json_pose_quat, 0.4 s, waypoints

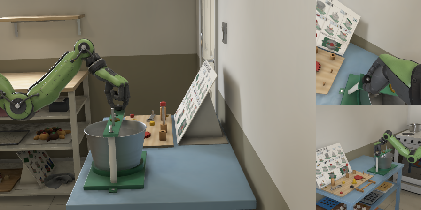R 607 -346 190, 0 0 -100, 80 -60 0, 12, tips 14 28 124, 16 65 125, 6 43 72, -10 40 63. Base. Camera 240 -1860 571, 31 92 -24, 94 -33 -3
{"arm": {"position": [0.607, -0.346, 0.190], "rotation": [0.002, 0.894, 0.448, 0.001], "gripper": 0.012, "thumb": [0.014, 0.028, 0.124], "index": [0.016, 0.065, 0.125], "middle": [0.006, 0.043, 0.072], "ring": [-0.010, 0.040, 0.063]}, "base": [0.000, 0.000, 0.000]}

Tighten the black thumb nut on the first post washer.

{"arm": {"position": [0.605, -0.350, 0.191], "rotation": [0.002, 0.898, 0.440, 0.000], "gripper": 0.000, "thumb": [0.022, 0.079, 0.094], "index": [0.026, 0.017, 0.092], "middle": [0.006, 0.043, 0.067], "ring": [-0.010, 0.040, 0.059]}}
